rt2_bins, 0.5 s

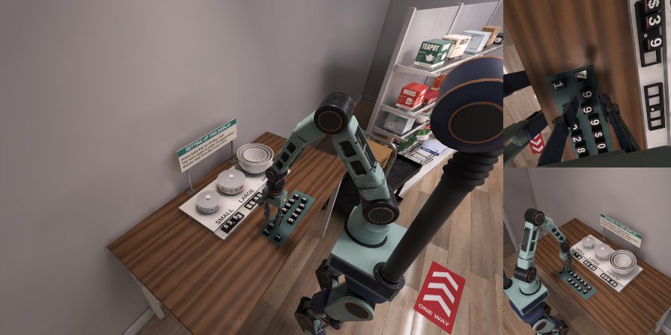R 395 52 69, 0 0 -100, 100 1 0, 41. Base. Camera 50 694 944, 46 -63 -62, -81 -59 1

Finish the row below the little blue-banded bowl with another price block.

0 128 128 105 128 128 127 208 128 128 128
